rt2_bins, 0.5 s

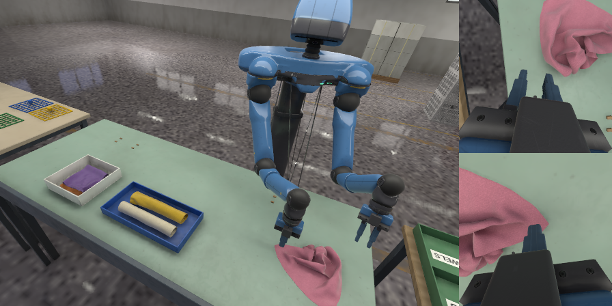R 623 -98 47, 10 -4 -99, -38 -92 0, 0. L 651 172 139, 39 -21 -90, -60 -80 -8, 29. Base. Camera 1141 -347 824, -81 1 -58, -4 100 8

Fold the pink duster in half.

0 129 128 113 135 143 131 160 128 128 128 128 128 128 178 128 128 128
